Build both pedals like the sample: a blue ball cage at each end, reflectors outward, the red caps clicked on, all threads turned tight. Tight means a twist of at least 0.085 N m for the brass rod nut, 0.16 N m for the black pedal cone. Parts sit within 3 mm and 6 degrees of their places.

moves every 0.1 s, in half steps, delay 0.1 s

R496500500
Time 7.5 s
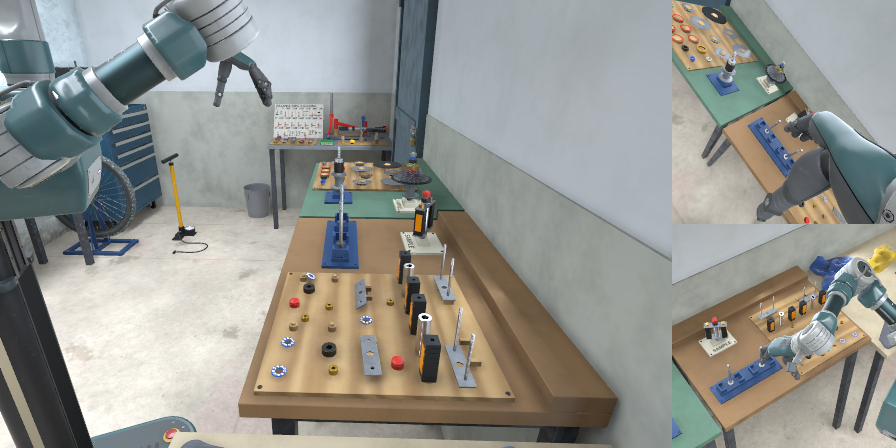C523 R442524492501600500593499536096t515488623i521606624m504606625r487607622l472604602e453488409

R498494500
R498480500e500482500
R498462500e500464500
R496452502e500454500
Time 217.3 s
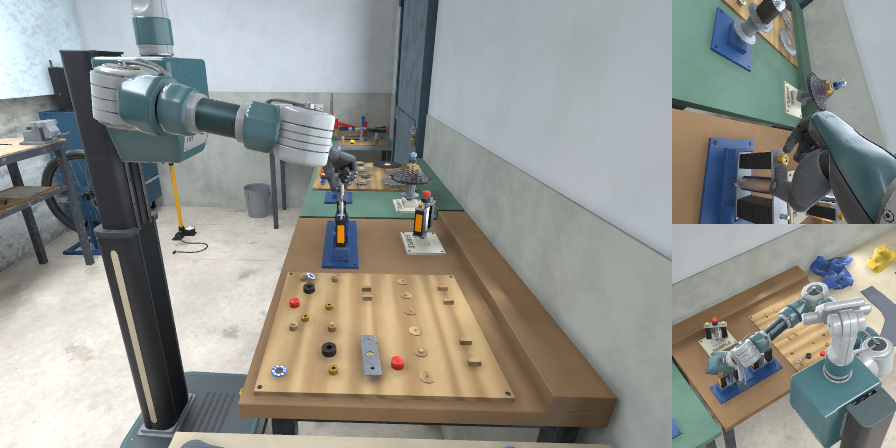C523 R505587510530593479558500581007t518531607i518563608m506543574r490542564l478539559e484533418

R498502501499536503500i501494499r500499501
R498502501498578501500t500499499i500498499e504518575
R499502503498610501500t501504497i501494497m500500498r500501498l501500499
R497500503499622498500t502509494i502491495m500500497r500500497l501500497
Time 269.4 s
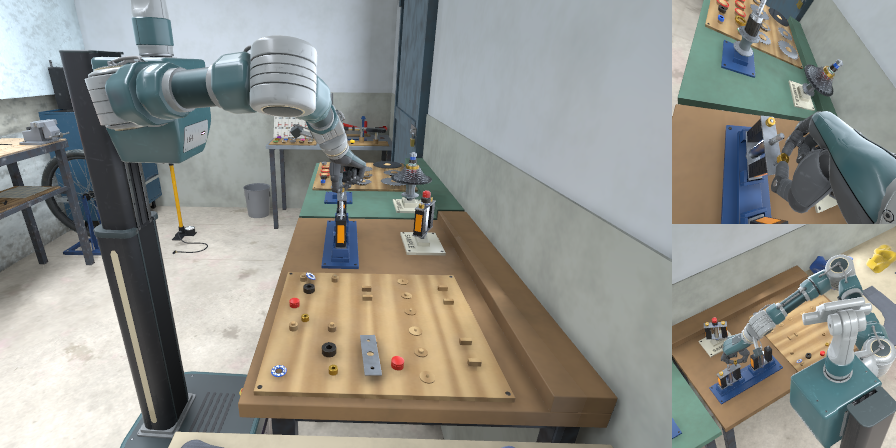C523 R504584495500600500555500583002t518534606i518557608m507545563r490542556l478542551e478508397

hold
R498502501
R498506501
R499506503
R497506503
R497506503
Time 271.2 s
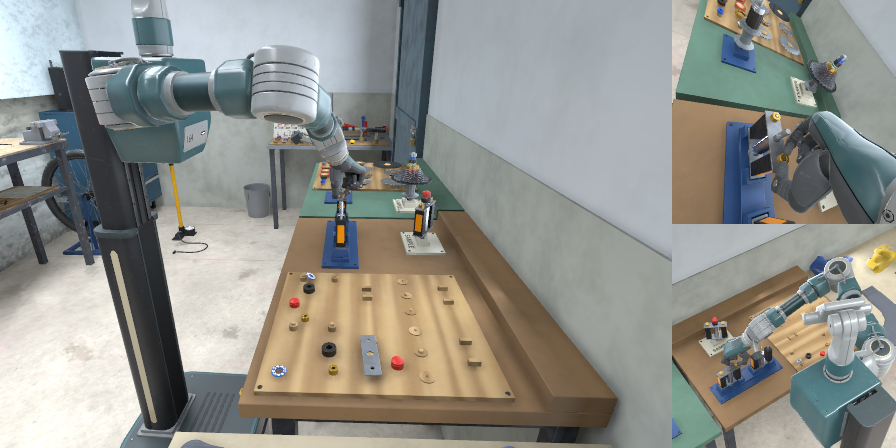C523 R504588495501600499559500581002t518534606i518557608m507545563r490542556l478542551e479512398

R496500502500596500500e518536544
R495500503500612500500
R495500504499616498500e527526591
R495500503499618498500
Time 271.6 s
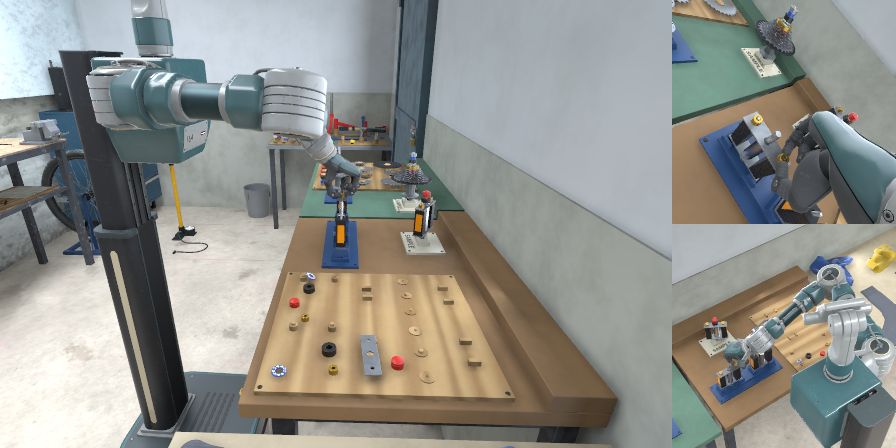C523 R504588494500600500595500532002t518534606i518557608m507545563r490542556l478542551e482519406

R495500503497618499500
R494500505498618501500e509534600
R494500505498612501500e503526591
R495500504497574499500
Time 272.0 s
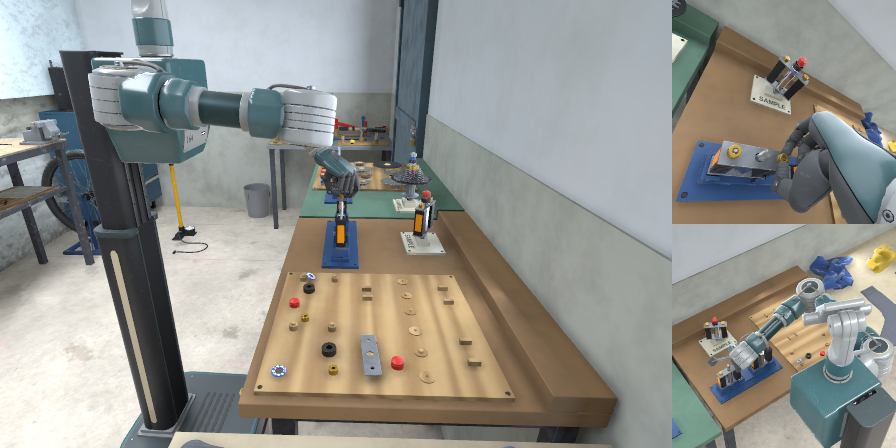C523 R503588494501600500587499451002t517534606i518557608m507545563r490542556l478542551e486526426

R495500504498532501500
hold
hold
R497502503500484500500t500505497i501493496r500501500e502480495
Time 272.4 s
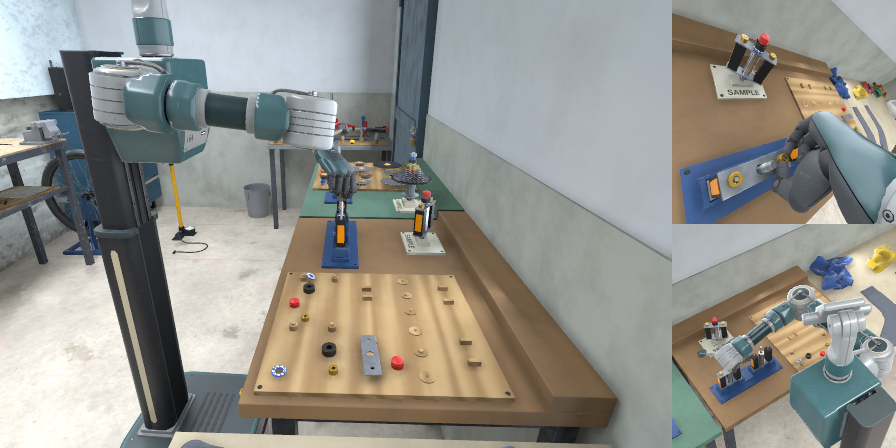C523 R503588494501600499566499425002t518534606i518557608m507545563r490542556l478542551e485529433

R499502503500464500500t500502499i500497499e504456485
R501502502500430500500t500499500i500500501r500499500
R501500502500402500500t500498500i500501500r500499500
R500500500500388500500t500497501i500502500
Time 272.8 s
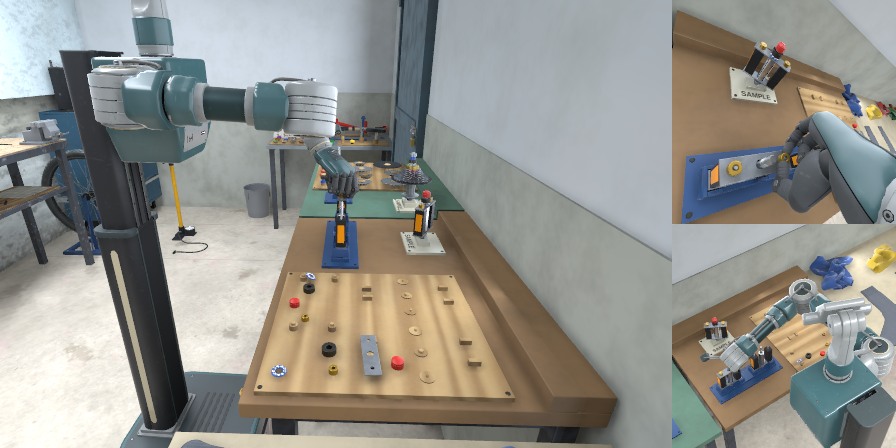C523 R503588494501600499583499444003t517534606i518558609m507545563r490543556l478542551e486522429

R500500500500384500500t500497501i500502499
R500500500500384500500t500497500e478474400
R501498502500386500500t500499500i499503500m500499502r500500502l500499501
R501498502500392500500t500501500i500502500m500499506r500500504l500499503e475466428
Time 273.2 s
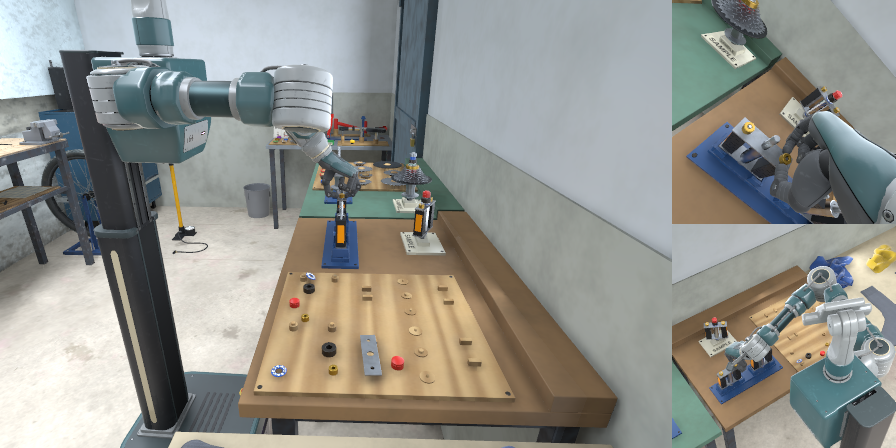C523 R503589494501600498597500523008t517530606i518561608m507545563r490542556l478542551e483516410

R500498504501398502500m500499507r500499503l500499503
R502498504503428501500m500500506r500497504l501498505
R502498504503466501500m500500504r500498504l500499503
R501498502m500500503r500498503l500500503
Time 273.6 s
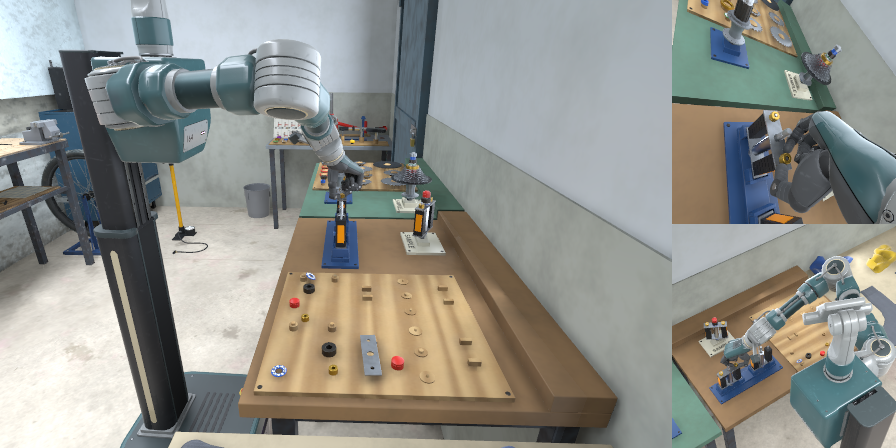C523 R504588495501600498561501579007t517531606i518563608m507543570r490540560l478540554e480509400

R499498503500500500500m500500502r500500502l500500503
Rm500500502r500500502l500500502
R498500501i500499500r500501503l501499502
R498502501500504500500t500505500i500494500
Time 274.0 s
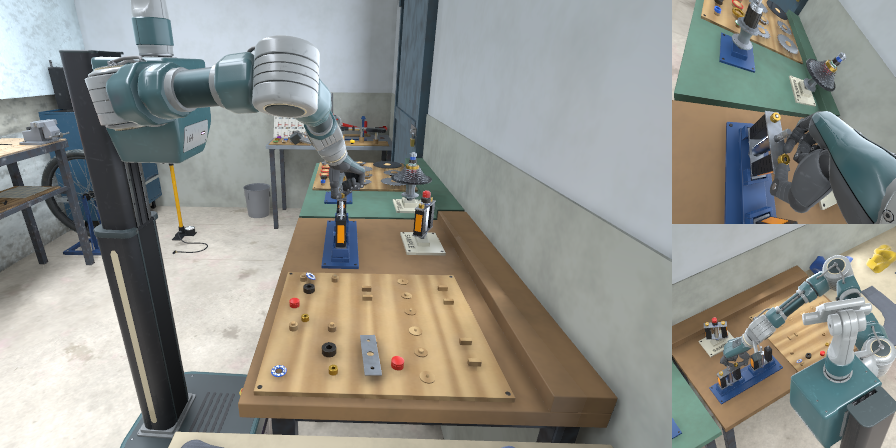C523 R504588495501600499558500582007t517531606i518563608m507543574r490539564l478540558e479509399

R498502501500510500500
R496502502500536500500i501494500
R496500502500570500500t500500499i500497498e511532524
R496500502500596500500t501505496i501494495m500500498r500501498l500501498
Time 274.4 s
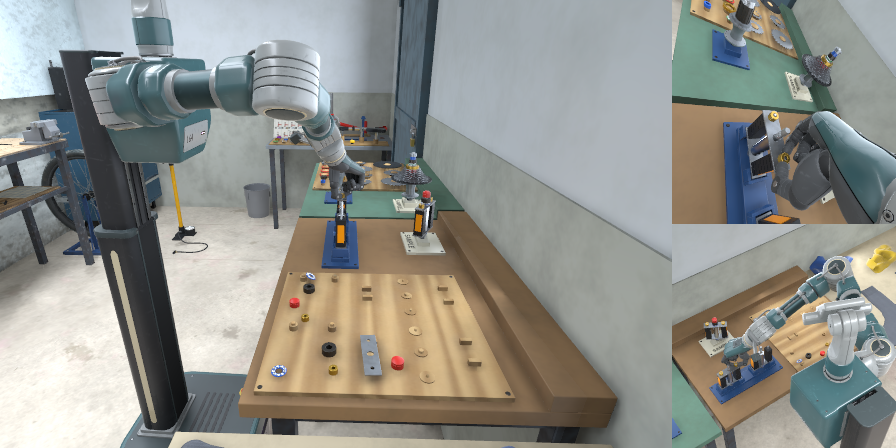C523 R504588494501600499566500575002t517534607i518558609m507543574r490540566l479539559e480511399

R496500502499610498500t502510494i502490493m500500497r500500497l500500497e525532572
R496498502499620498500t502511494m500500497r500500497l501500497
R496498502499622498500t501511495i502489495m500500497r500500497l501500498e522530604
R495500503498624501500m500500497r500500497l501501498
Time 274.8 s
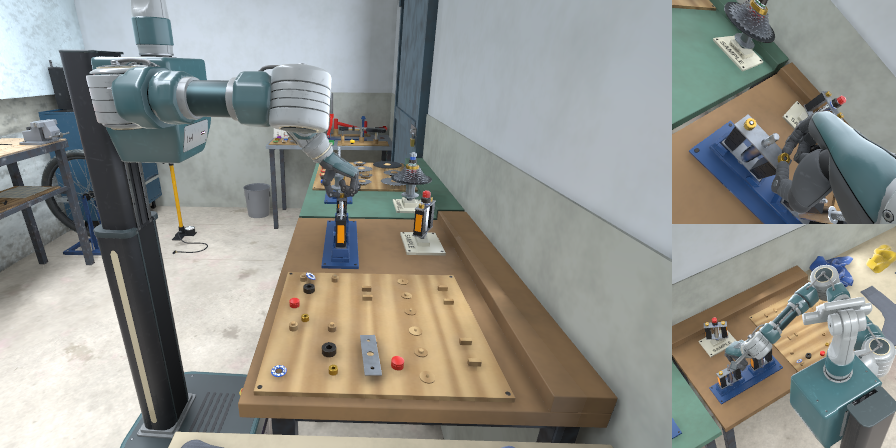C523 R504588494501600500600499510002t517534606i518558607m507543571r490540563l479539557e484518412

R495500504498624501500i502489494m500500497r500500497l500500498e508536602
R495500504498608501500m500500497r500500497l500500498
R495500504497564499500
Rt502511494m500500497r499501497l500501498
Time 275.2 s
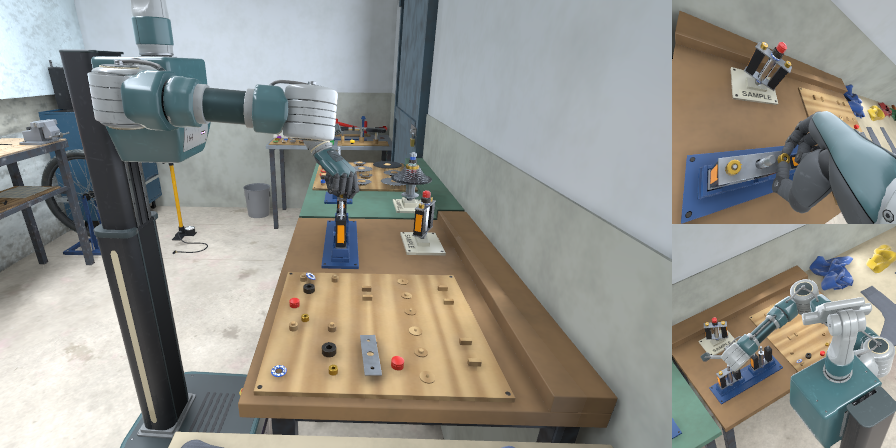C523 R503588494501600499574499432001t517534606i518557608m507543568r491540560l479540554e486525431

R496500502500504500500
hold
Rt502511494m500501498r500501499l500501499
hold
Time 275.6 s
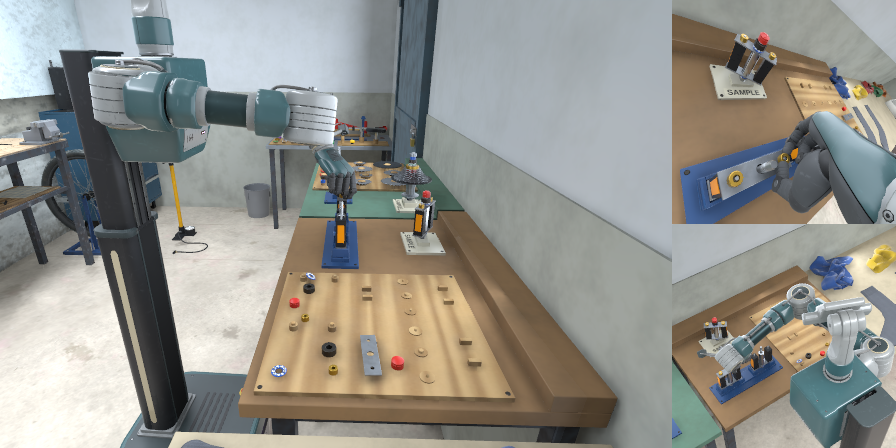C523 R503588494501600499566498425001t517534606i518557608m507543565r490540557l479541552e486527433

Rt502510495i502490494
R499500503500488500500t501505498i501495498
R499500503500472500500t500499500i500501500m500499501r500499500l500499501e503466488
R499500503500442500500
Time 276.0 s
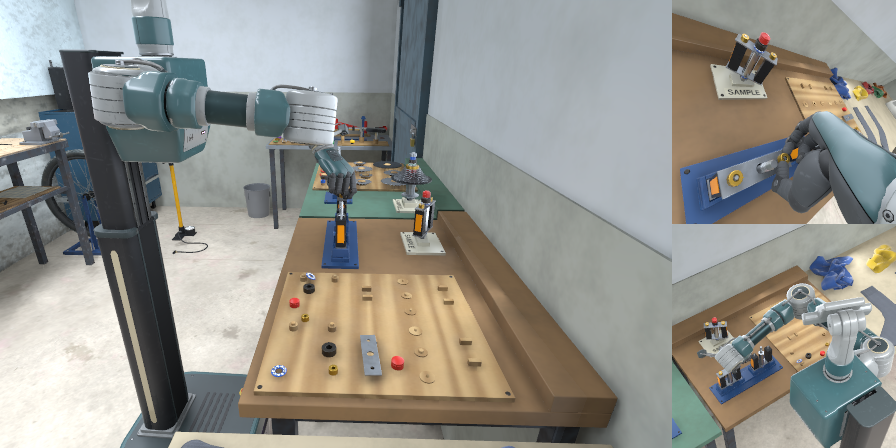C523 R503588494501600499568498427002t518534606i518558608m507544563r490541557l478541551e486527433

R500498500500412500500t500498500i500502500
R502500499501392502500t500497500i500502500
R502498499500384500500t500497500
R500498500500384500500e481468401
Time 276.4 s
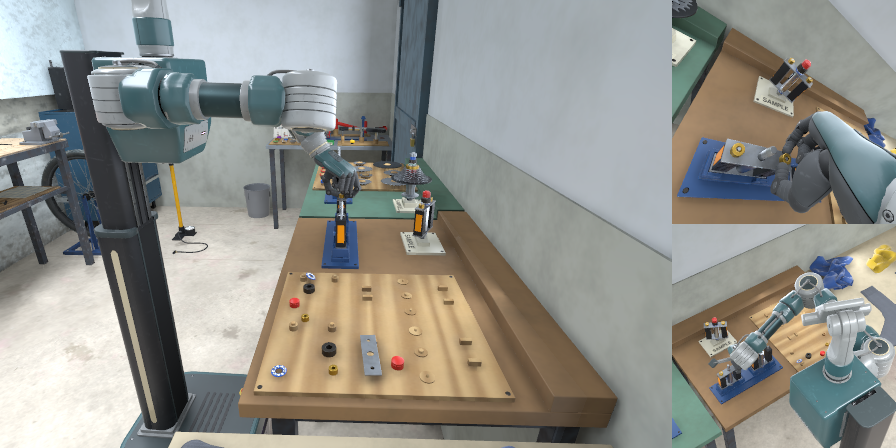C523 R503588495501600499597499475005t517532606i518560609m507543564r490540557l478541552e486518422

R501498502500384500500t499500500i500502499m500500502r500500502l501500501
R502498504500390500500t500501500m500500506e476470423
R499500503503396501500m500500506r500501505l501498503
R501500502503416501500m499500506r500499504l500499505e485462472
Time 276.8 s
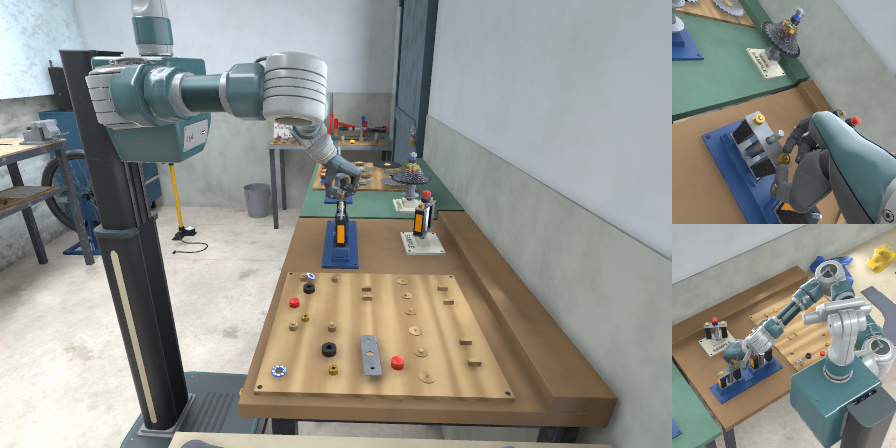C523 R503588494501600498585501553007t517530606i518562608m507543567r490540559l479540553e481512404

R503498503502454499500m499500504r500499503
Rr500500502
Rm500501502r500500502l500500502
Rr500500502
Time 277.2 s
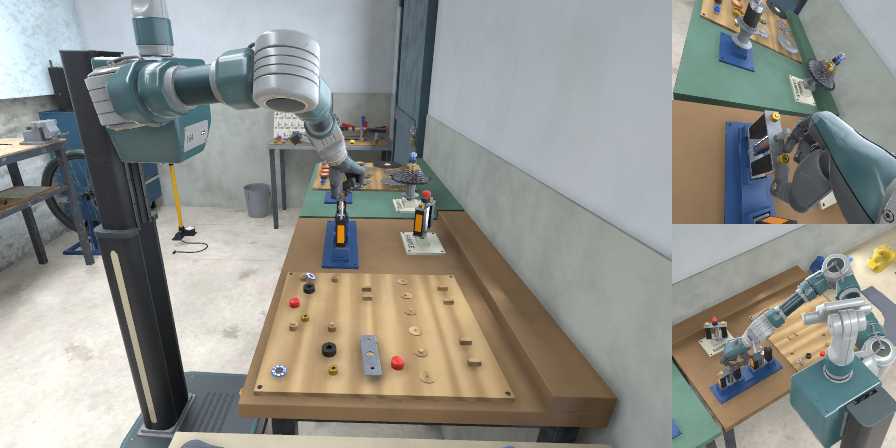C523 R504588495501600499558500582007t517531606i518563608m506543573r490539563l478539558e479507400

Rr500500502
hold
R498502501
hold
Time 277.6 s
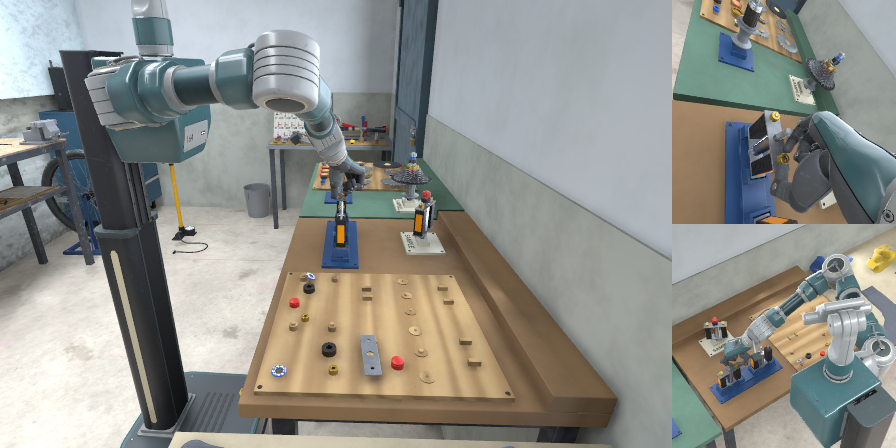C523 R504588495501600499558500581008t517531606i518563608m506544574r490540565l478539559e479507400

hold
hold
R496500502500506500500t500504500i500496500
R496500502500516500500t500505500i500495500
R496500502500548500500i500495500
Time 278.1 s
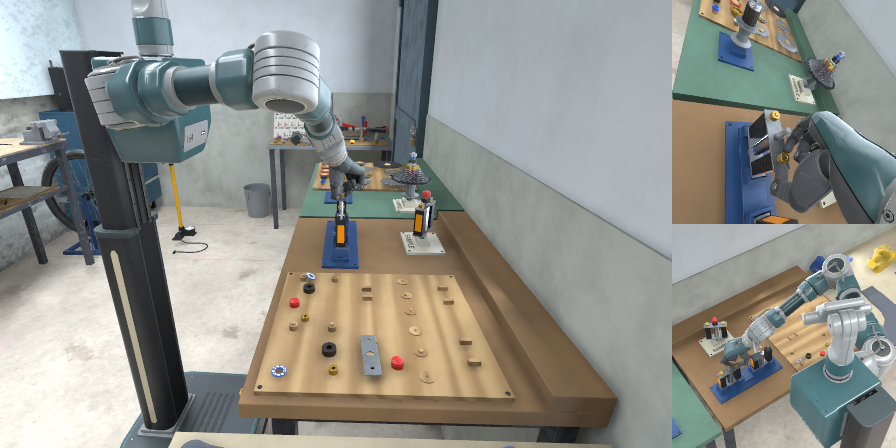C523 R504589494501600499559500580006t517532606i518562608m506544574r490540565l478539559e479507400

R496500502500580500500t500498500i500499500e514534525
R496500502500604500500t501502498i501496498m500500499r500501499l501500499
R497500503499614498500t502507496i502492495m500500497r500500497l501500497e526530580
R495500504499620498500t502511494i502490494
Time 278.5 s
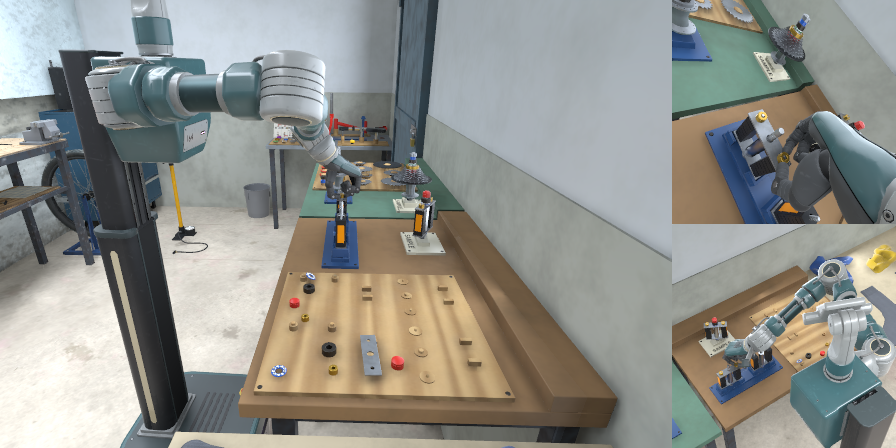C523 R504589494500600499591500542003t517533606i518559608m506544574r490540565l478539559e482514405

R495498504499622498500m500500497r500500497l501500497e519536608
R494498507498624501500t502511495i501491496m500500497r500500497
R494498507498622501500m500500497r500500497l500500498e505538601
R494498507498592501500m500500497r500500497l500500498e500536571
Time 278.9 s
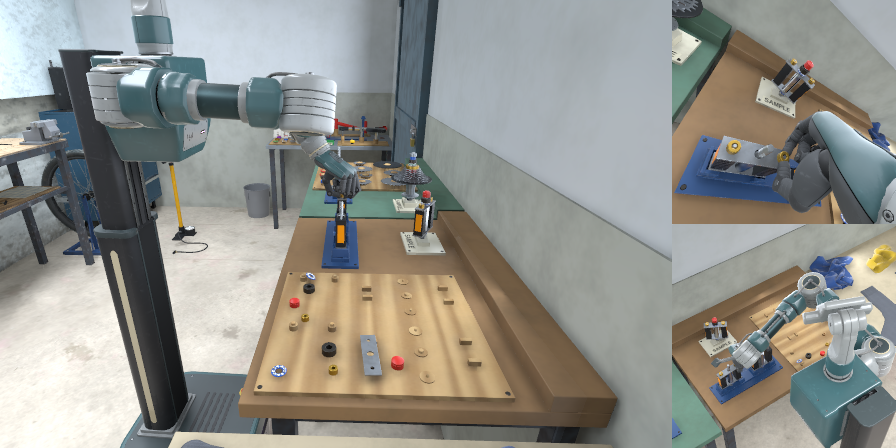C523 R503589494501600500591499458000t517535605i519557606m506544570r491540561l479539555e486522424

R496498506497546499500m500500497r500500497l500500498
hold
Rm500500497r499501498l500501498
hold
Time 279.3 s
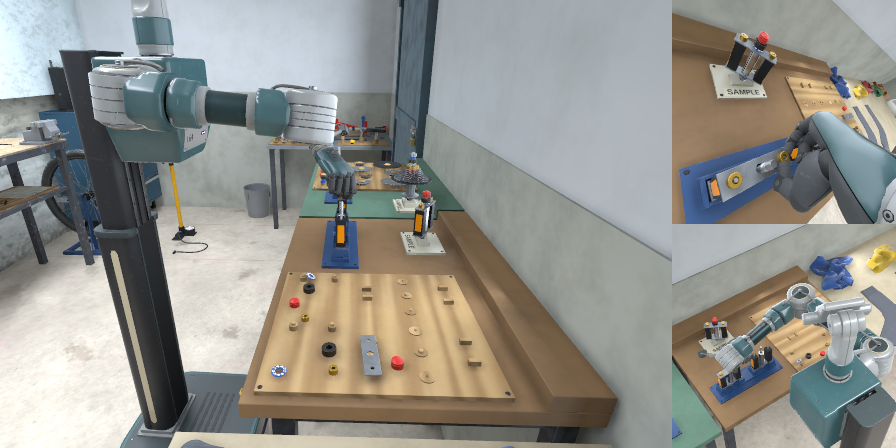C523 R503588494501600499566498425000t516536606i519557607m506544566r491540558l479539553e486527433

R500498504501490502500t502505498i501495498m500500499r500501500l501500500e501488497
R500498504501474502500t500499500i500499500m500500502r501499501l500499501e503462492
R500500504500444500500i500501500
R499500503498412501500t500498500i500501500
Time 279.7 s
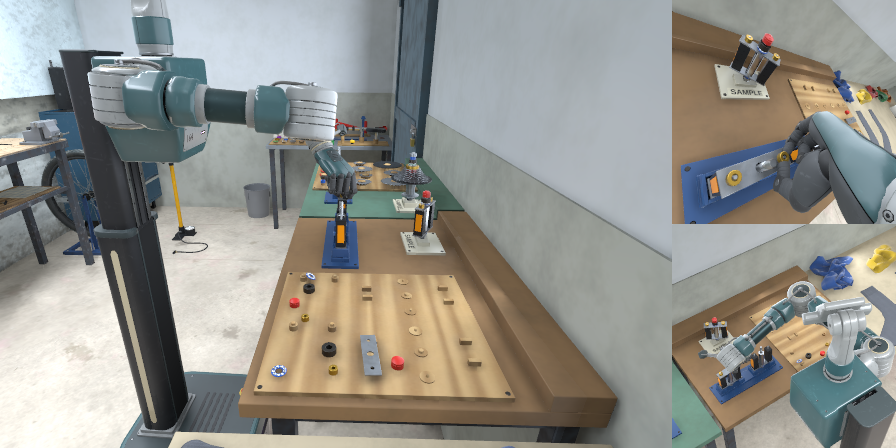C523 R503588494501600499571499430001t516535606i518558608m506544565r491540558l479540552e486523432

R501500502498390501500t500498500i500501499
R501500502500384500500t500497501i500501499
R501500502500384500500t500498500e482468398
R498500501500384500500
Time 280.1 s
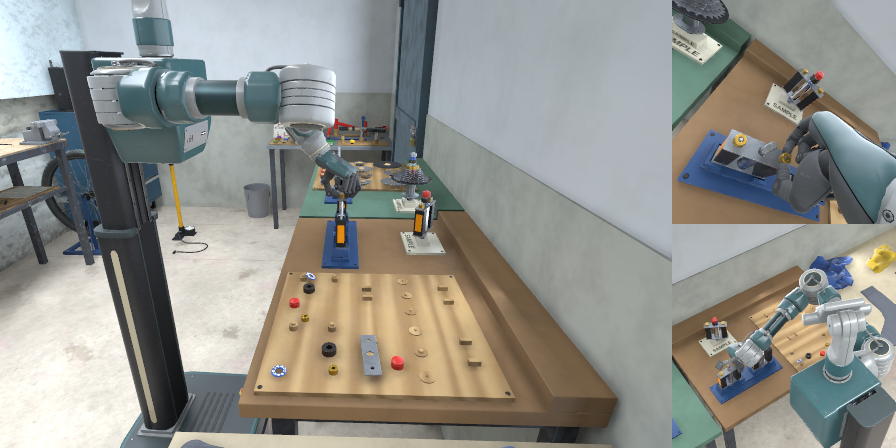C523 R504588494501600499600499493005t516532606i518560607m506544566r491539558l478539553e485516417

R499498503500388500500t500501499e475468421
R499500503501396502500t501501500i500502501m500500504r499500503l500500502
R502498504503412501500t501500500e483454468
R502496504503450501500i500501500r500500503
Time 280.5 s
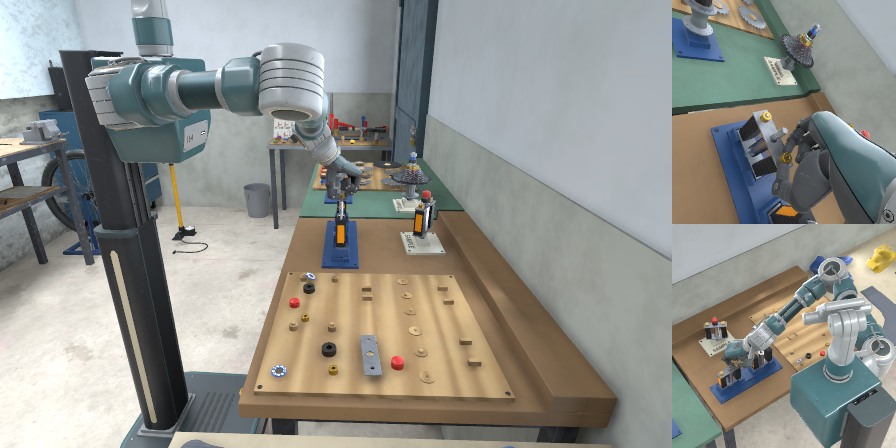C523 R503589494501600498575501566006t516532606i518561607m506544567r491539559l478539553e480510402

R502496504502482499500m500500502r500500502l501500502
R499500503m500500503r500501503l500500503
Rr500501503
Rr500500502l500500502
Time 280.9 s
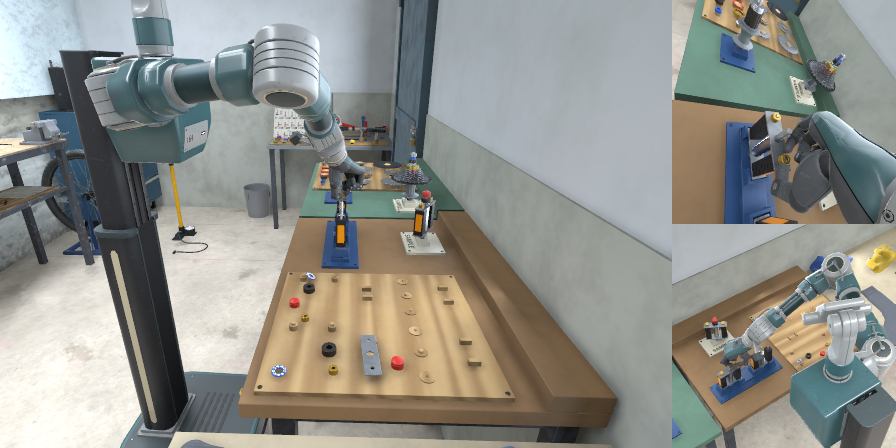C523 R504588495501600499557500582007t517531606i518562607m506544571r490539563l479539556e479505401

R499500503500504500500t501503501i500497501m500500502r500500502l501500502
R499500503498508501500t501505501i500496501
R496500502498524501500t500503500i500495500
R496500502498558501500t500499499i500499499
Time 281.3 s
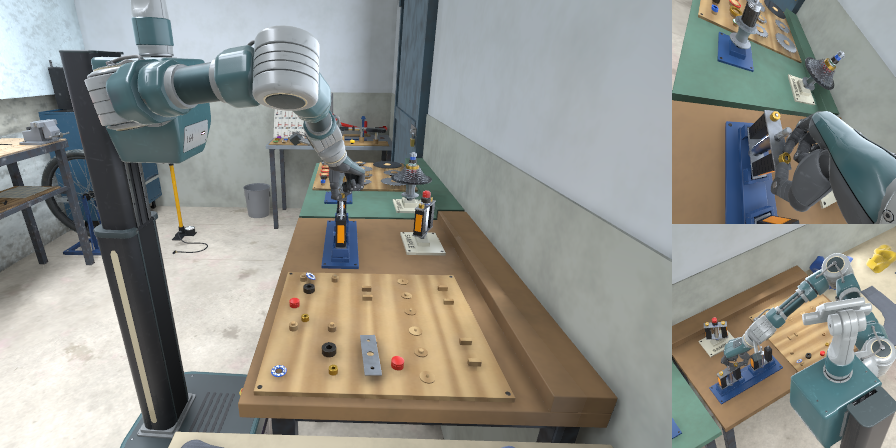C523 R504589494501600499560500580004t517533607i518560608m506544574r491540565l479539559e479506401

R496500500500590500500t501503497i501495497m500500499r500500499l500500499
R496500502500610500500t502508495i502492495m500500497r500500497l500500497e523536560
R496500502499618498500t501511495i502490495
R497498503499622498500m500500497r500500497l501500497e525532601
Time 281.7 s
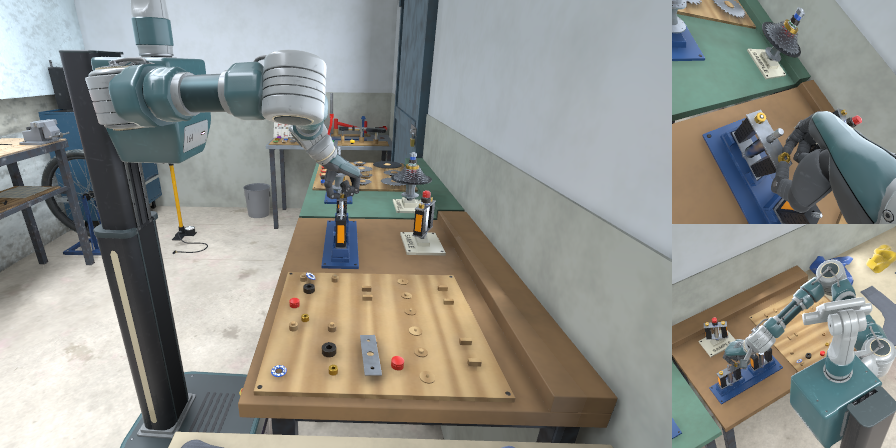C523 R503589494499600499593501536002t518534605i519558607m506544573r491540564l479539558e482513407

R495500503497624499500i502489495m500500497r500500497
R495500503497624499500t502511495m500500497l500501498e510540603
R495500504498618501500m500500497r500500497l500500498
R497498503498578501500t502511494m500500497l500500498
